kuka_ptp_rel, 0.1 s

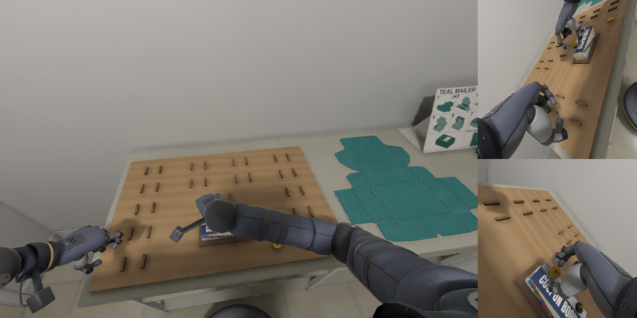R joints 34 15 -70 111 8 -86 54, 426 50 952, 0 -1 -100, 94 35 0, 36, tips 15 21 124, 23 72 125, 7 72 125, -10 41 64, -22 40 57. L joints 68 96 -106 130 66 -24 0, 339 318 986, 0 0 -100, -77 64 0, 18, tips 17 -24 106, 17 -70 108, 7 -44 74, -10 -41 66, -21 -39 60. Torso joints 839. Base. Camera 129 -11 1550, 67 -9 -73, -13 -99 0

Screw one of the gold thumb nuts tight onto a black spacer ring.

R: PTP_REL {A1 2.96, A2 2.73, A3 -1.02, A4 -1.07, A5 9.22, A6 7.48, A7 -11.07}
R: GRIP(36.3)
R: SET_ring({ring_x 0.0, ring_y -0.3, ring_z 1.5})
R: SET_little({little_x 0.7, little_y 0.3, little_z 1.2})
L: PTP_REL {A1 0.04, A2 -0.03, A3 0.01, A4 0.07, A5 -0.18, A6 -0.09, A7 0.22}
L: GRIP(18.1)
